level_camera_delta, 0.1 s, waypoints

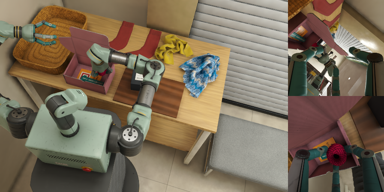R -195 1198 827, -4 96 27, 26 27 -93, 47, tips 0 -32 146, 28 16 146, -27 16 146. L -437 1044 937, 94 29 17, -6 -36 93, 77, tips 0 47 146, 40 -23 147, -40 -23 147. Base. Camera 2128, 3 87 49, 100 -4 0

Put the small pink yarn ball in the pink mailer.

R417495543505524502486t500506498i492496498m508495497 L501500499501501500501t500500500i500500500m500500500 B500499500
